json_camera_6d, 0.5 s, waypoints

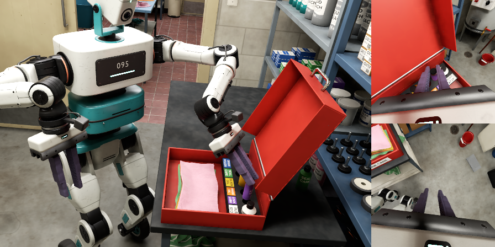R -295 164 859, 6 91 42, -57 37 -73, 32. L 202 169 1024, 54 84 7, -52 40 -75, 21. Base. Camera 780, 9 -86 -51
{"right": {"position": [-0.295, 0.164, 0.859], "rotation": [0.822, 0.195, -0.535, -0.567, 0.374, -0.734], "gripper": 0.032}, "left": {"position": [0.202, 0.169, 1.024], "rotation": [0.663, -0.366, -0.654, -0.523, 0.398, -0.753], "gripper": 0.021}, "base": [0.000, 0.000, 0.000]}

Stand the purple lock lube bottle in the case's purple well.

{"right": {"position": [-0.295, 0.163, 0.859], "rotation": [0.822, 0.195, -0.535, -0.567, 0.374, -0.734], "gripper": 0.032}, "left": {"position": [0.204, 0.176, 1.028], "rotation": [0.665, -0.367, -0.651, -0.521, 0.397, -0.756], "gripper": 0.015}, "base": [0.000, 0.000, 0.000]}
